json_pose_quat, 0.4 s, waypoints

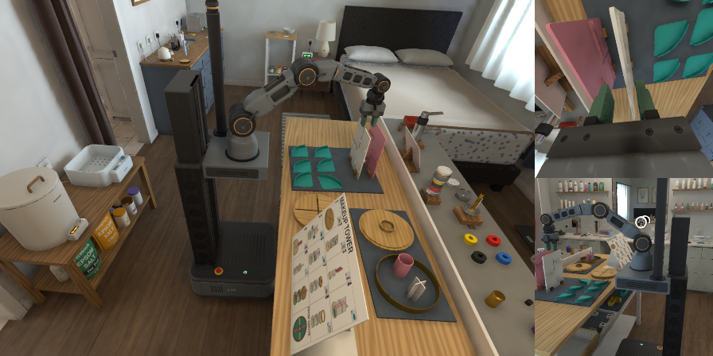R 635 114 275, 1 -1 -100, -100 -1 -1, 36. Base. Camera 179 -1075 900, 0 77 -64, 100 3 3
{"arm": {"position": [0.635, 0.114, 0.275], "rotation": [0.000, -0.711, 0.703, -0.005], "gripper": 0.036}, "base": [0.000, 0.000, 0.000]}

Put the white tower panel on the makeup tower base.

{"arm": {"position": [0.630, 0.120, 0.220], "rotation": [0.001, -0.711, 0.703, -0.001]}, "base": [0.000, 0.000, 0.001]}
